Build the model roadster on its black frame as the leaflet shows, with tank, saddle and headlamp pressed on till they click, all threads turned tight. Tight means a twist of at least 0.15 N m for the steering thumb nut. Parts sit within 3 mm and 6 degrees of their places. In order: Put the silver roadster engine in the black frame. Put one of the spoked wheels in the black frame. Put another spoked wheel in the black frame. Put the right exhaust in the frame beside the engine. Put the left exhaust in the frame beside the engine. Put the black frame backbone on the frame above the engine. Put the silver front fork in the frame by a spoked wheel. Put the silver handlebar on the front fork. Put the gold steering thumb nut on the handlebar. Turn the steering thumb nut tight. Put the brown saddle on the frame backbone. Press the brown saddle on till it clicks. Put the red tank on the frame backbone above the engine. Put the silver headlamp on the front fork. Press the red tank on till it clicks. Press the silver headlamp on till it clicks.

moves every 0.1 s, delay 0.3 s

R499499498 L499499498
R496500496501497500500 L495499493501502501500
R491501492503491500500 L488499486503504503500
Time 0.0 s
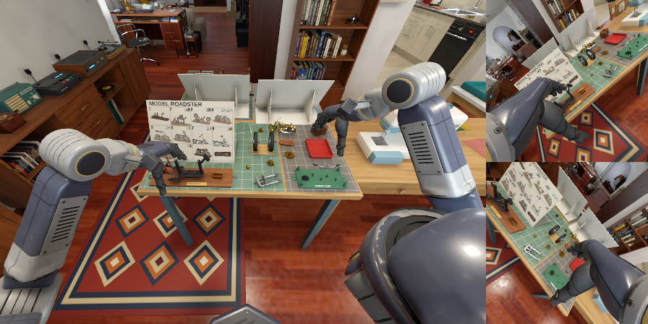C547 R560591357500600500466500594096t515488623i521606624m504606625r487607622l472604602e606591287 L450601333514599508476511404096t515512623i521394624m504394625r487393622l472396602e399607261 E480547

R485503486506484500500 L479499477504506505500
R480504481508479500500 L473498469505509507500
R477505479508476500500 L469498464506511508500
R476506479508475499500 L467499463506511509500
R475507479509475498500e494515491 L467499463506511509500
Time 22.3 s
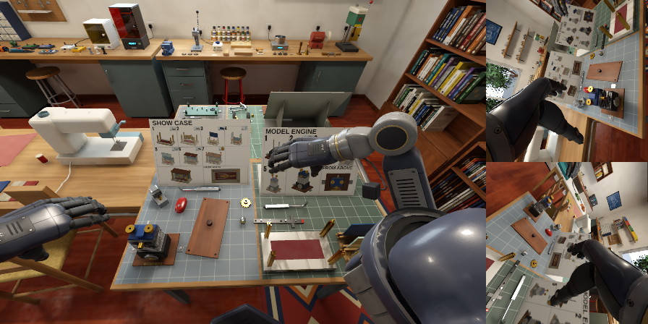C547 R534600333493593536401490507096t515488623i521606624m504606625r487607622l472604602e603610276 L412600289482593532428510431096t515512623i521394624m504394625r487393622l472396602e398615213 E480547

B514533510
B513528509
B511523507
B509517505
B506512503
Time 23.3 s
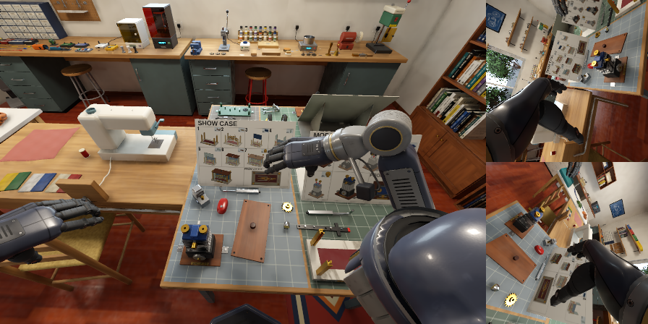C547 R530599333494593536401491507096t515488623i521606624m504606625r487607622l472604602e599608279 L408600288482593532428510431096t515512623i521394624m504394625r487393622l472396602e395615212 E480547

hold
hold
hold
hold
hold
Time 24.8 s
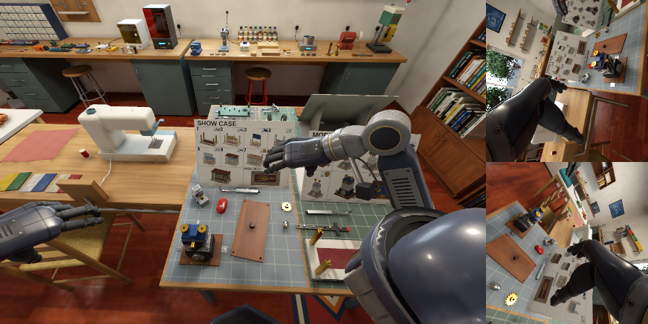C547 R529599333493593536401490507096t515488623i521606624m504606625r487607622l472604602e598608280 L407600289482593532428510431096t515512623i524395624m506394625r490459579l478461581e394615213 E480547

L503502503t500493501i500510501m500508500r500499496l501500496
L508508512499500500500t500488501i500515501m500512500l500500498
L514514523498500500500t500487501i500513500m500512500
L519519533498501500500t500487500i500511500m500512500r500500499
L523523539498501499500t500487500i500511500m500512500
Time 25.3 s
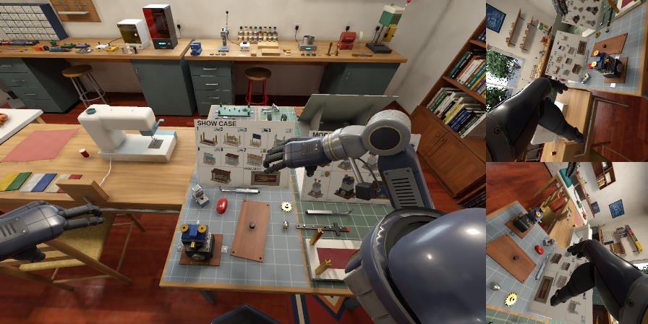C547 R529599333493593536401490507096t515488623i521606624m504606625r487607622l472604602e598608280 L409601291482593532428510431088t515506624i524404626m506401625r490460567l479461560e394616214 E480547

L524525540498501499500t500488500i500506500m500512500
L524525540498501500500t500495500i500505500m500505500
L524524540498500500500t500501500i500501500m501500500
L524524540498500500500t500492499i500506499m500503499r500500499l500500499e501496528
L524524541498501499500t500499500i500501500m500503500r499500500l501500500
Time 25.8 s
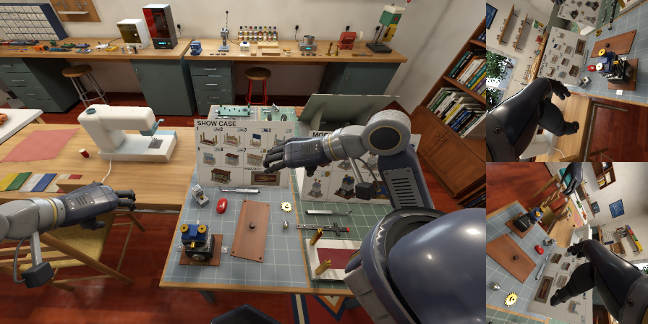C547 R529599333493593536401490507096t515488623i521606624m504606625r487607622l472604602e598608280 L420614312483595527427506432055t515488624i524418625m506418625r490460566l479461559e395617228 E480547

L524525541498501499500t500491500i500505500m500505500r500500499
L523525541498501500500t500502500i500498500m500500501r500500501l500500501
L523524541498501500500
L524524541499500499500m500499500
L523524540499500499500
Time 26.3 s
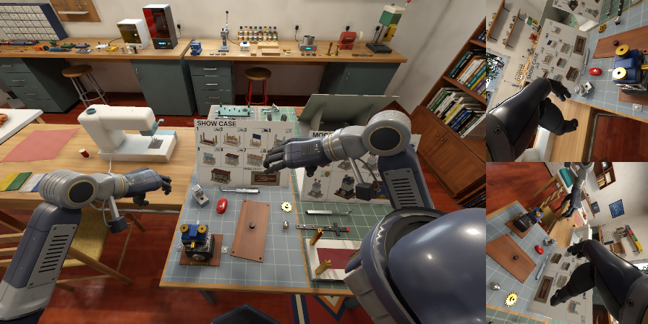C547 R529600333493593536401490507096t515488623i521606624m504606625r487607622l472604602e598608280 L433627332484596522426503432046t515483624i524423625m506421625r490460566l479461559e396615241 E480547

L523524540498501499500
L522526539498501499500
L519530534499500499500
L513530524e515495518
L506526511e509500507
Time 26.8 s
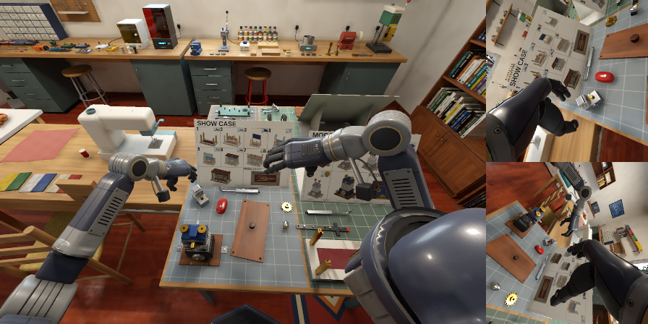C547 R529600333493593536401490507096t515488623i521606624m504606625r487607622l472604602e598608279 L447643357486598516425500434051t515486624i524420625m506420625r490460567l479461560e405610264 E480547

L500518502501500500500
L499508498
hold
hold
hold
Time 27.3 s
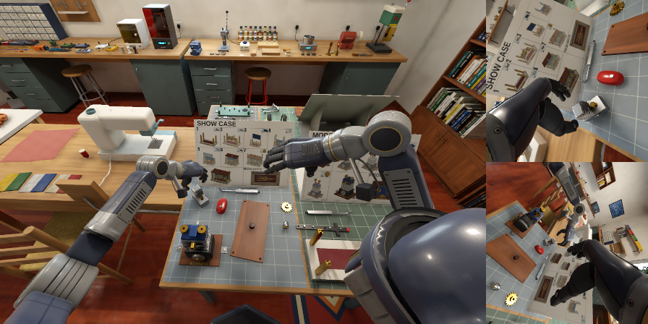C547 R529600333493593536401490507096t515488623i521606624m504606625r487607622l472604602e598608279 L450655364486598515425499434051t515486624i524420625m506420625r490460567l479461560e410609268 E480547

hold
L500508498
L500516498500500499500
L500520498
L500520498
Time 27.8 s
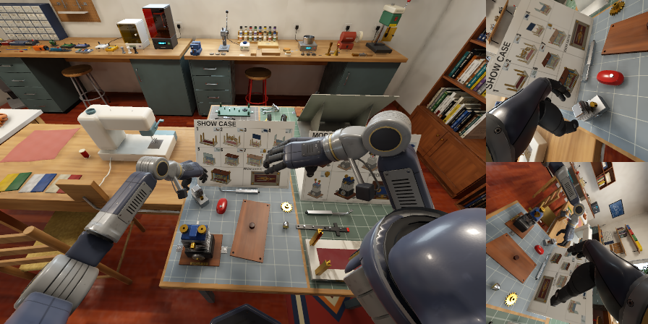C547 R529600333493593536401490507096t515488623i521606624m504606625r487607622l472604602e597608279 L450656364486598516425500434051t515486624i524420625m506420625r490460567l479461560e410610268 E480547

L500516498
L500510499
L500505499
hold
hold
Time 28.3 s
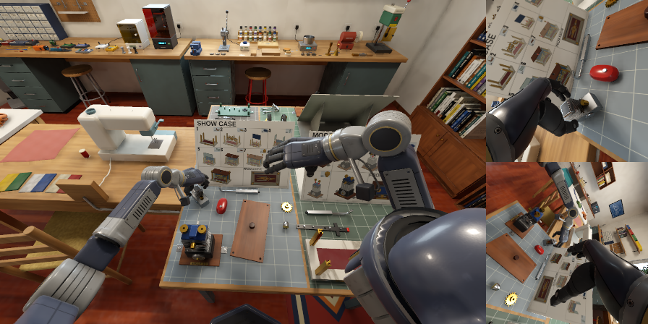C547 R529600333493593536401490507096t515488623i521606624m504606625r487607622l472604602e598608279 L451665363487598515425500434051t515486624i524420625m506420625r490460567l479461560e413613267 E480547

hold
Lt500495500i500505500m500505500
hold
Lt500495500m500505500
Lt500496500i500504500m500505500
Lt500497500i500504500m500505500
Lt500497500m500505500
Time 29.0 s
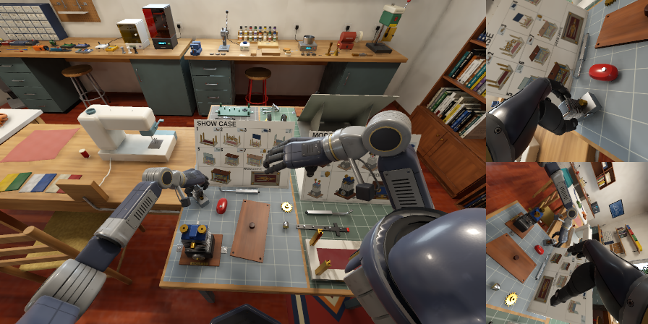C547 R529600333493593536401490507096t515488623i521606624m504606625r487607622l472604602e598608279 L451666363487598516425500434042t515482624i524424625m506425625r490460567l479461560e413613266 E480547

Lt500497500i500504500m500505500
Lt500497501m500500499
Lt500501500i500504500m500499499
Lt500499499i500499500m500502499
Lt501487497i499504499m500508498r500500498l500500498
Lt502476494i498510498m500513497r500500497
Lt503469490i498515496m499516494l501500497
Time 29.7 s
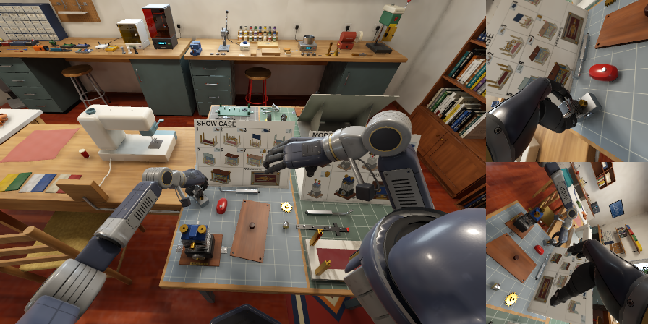C547 R529600333493593536401490507096t515488623i521606624m504606625r487607622l472604602e597608279 L451666363487598516425500434033t515478624i524430625m506430625r490460566l479461560e413613266 E480547

Lr500500497
L500494498t502470490i499515496m499516494r500500497l501499497
L500485498r500500497
L499474497r500500497l500500498
L497467493501500500500r500500497l500500498
L493464484502500500500
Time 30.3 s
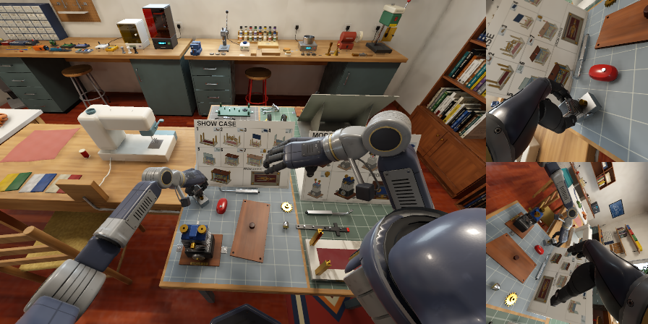C547 R529600333493593536401490507096t515488623i521606624m504606625r487607622l472604602e598608279 L451664363487598515425500434030t515476624i524431625m506431625r490460561l479460555e412612266 E480547

L489463473502500500500i498514496r500499497l500499498e481503480
L485464465502499499500e480505474
L484465462503499499500
L484465461503500500500r499499499l500499499
L485465461502500500500
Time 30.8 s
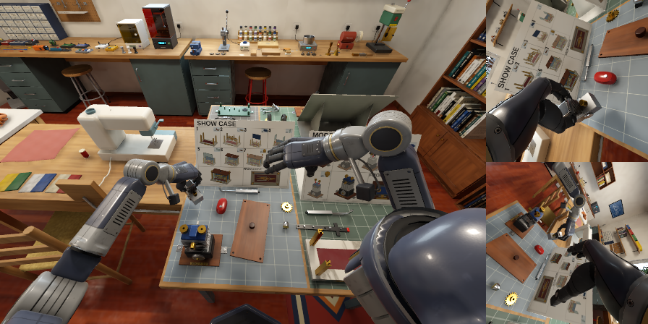C547 R530600333493593536401490507096t515488623i521606624m504606625r487607622l472604602e598608279 L446645353487597519426503433030t515476624i523431625m506432625r490459557l479459552e404613258 E480547

L485465462502499499500
L485465462502499499500r500498499
L484465461502500499500
L484465461503500499500e489498479
L484465461503499500500
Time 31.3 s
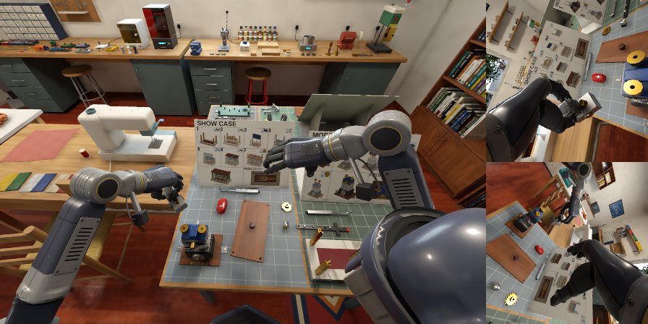C547 R529600333493593536401490507096t515488623i521606624m504606625r487607622l472604602e598608279 L439628335487596524427507433030t515477624i523431625m506432625r490458557l478458551e400617245 E480547

L485465461502499500500
L485465462502500499500
L484465462502500499500
L484465463503499499500
L485466463503499499500
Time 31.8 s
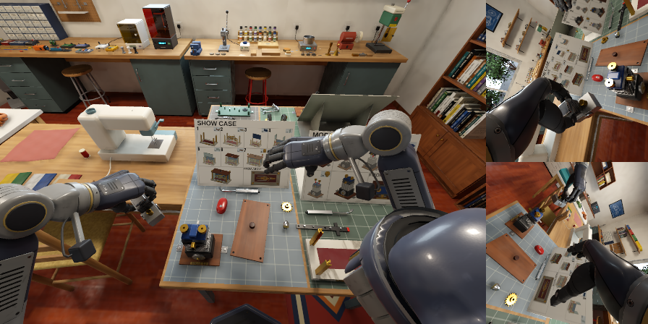C547 R529599333493593536401490507096t515488623i521606624m504606625r487607622l472604602e598608280 L429607312488594531427512432030t515477624i523431625m506432625r490457556l478458551e394616232 E480547

L488471468
L491478477501500500500e488488490
L495486487e492492494
L498494494e496497498
Le498499500
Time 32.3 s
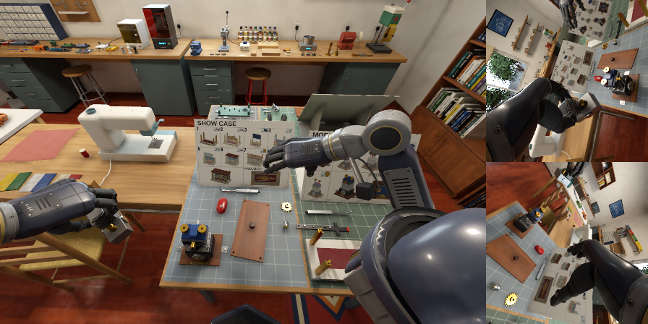C547 R529599333493593536401490507096t515488623i521606624m504606625r487607622l472604602e598608280 L422591295488593535428516432030t515477624i523431625m506432625r490457556l478458551e388611225 E480547

hold
hold
Rm500499500
Ri498500500m500485500r500492501l500499501 Lt501470490
Ri496500500m500453485r500462496l502480507
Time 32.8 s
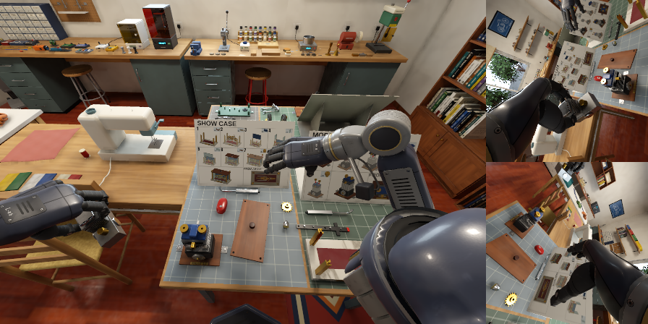C547 R529599333493593536401490507096t515488623i521606624m504606625r487607622l472604602e598608280 L421590294488593535428516432030t515477624i523431625m506432625r490457556l478458551e387610224 E480547

Ri495500500m501445465r502437471l505448498
Rm502458453r502447450l507438471
Ri498500500m502482464r502474451l505459452
Rr501495473l502486464
Rl500499485
Rl501500498
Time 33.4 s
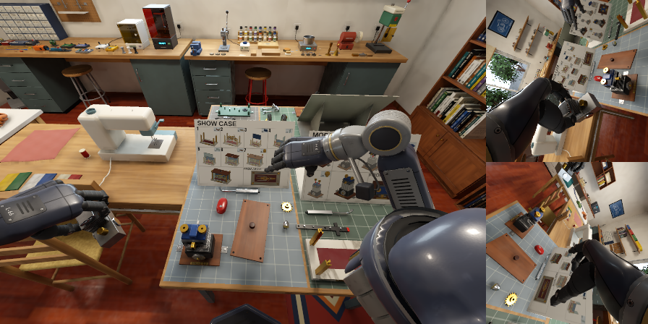C547 R529599333493593536401490507072t515488623i516604624m505546585r489541583l478543589e598608280 L421590294488593535428516432030t515477624i523431625m506432625r490457556l478458551e387610224 E480547

R498504502499503501500t500508501i500492501r500500498l501501496
R494512507496509503500t500512501i500489501
R488521514493515506500t500513501i500487501l500501497
R484530520491521508500t500513500i500487500
R481535523490524508500t500513500i500486500
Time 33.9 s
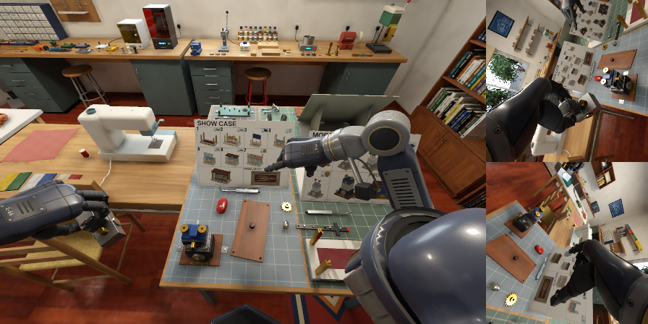C547 R529600334493593536401490509069t515489623i515603624m506543575r490540567l479538563e597609280 L421590294488593535428516432030t515477624i523431625m506432625r490457556l478458551e387610224 E480547

R480535524490526507500t500513500i500487500
R481536524490527506500t500512500i500487500
R481536524489527506500t500511500i500488500
R480536524489527505500t500509500i500495500e478511507
R480537525489527504500t500508500i500496500e479507511
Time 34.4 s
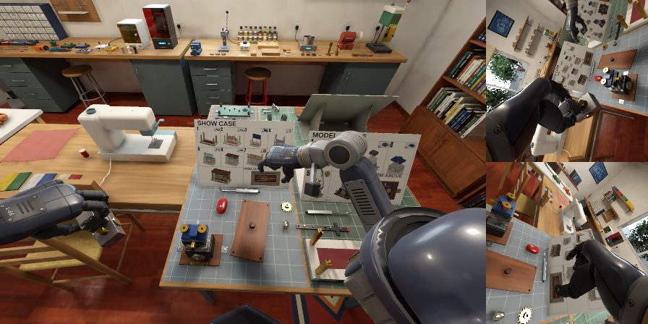C547 R520617344492597521414483548037t515511624i516581625m506543575r490540566l479539560e586620278 L421590294488593535428516432030t515477624i523431625m506432625r490457556l478458551e387610224 E480547

R481537525490527503500t500503499i500494499m500500499e479505516
R481536525490527502500t501518495i502477494m500500497r500501498l500500498
R481536525489528501500t500504499i500496499m500501500r500501500l500500499
R481536525489528500500t501517496i502487496m500500499r500501499l500500498
R482538523490525499500t499492502i498512503m500500502r500500501l501500501
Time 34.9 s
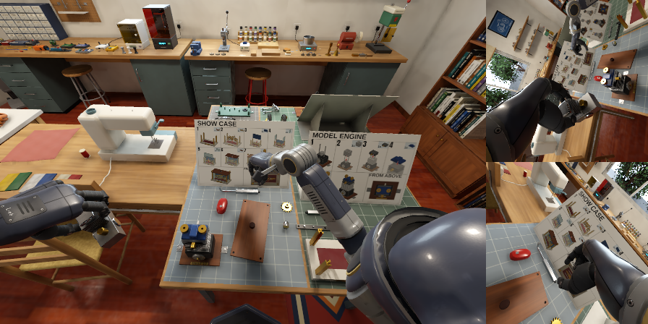C547 R508639359490600502455494589016t515525624i516567625m506543574r490540566l479539560e572625285 L421590294488593535428516432030t515477624i523431625m506432625r490457556l478458551e387609224 E480547

R485540519491521498500t499492502
R490536513494515499500e484495515
R496528506498508500500t500495501r500500501e492499505
R501517501
R501507499 L502498498
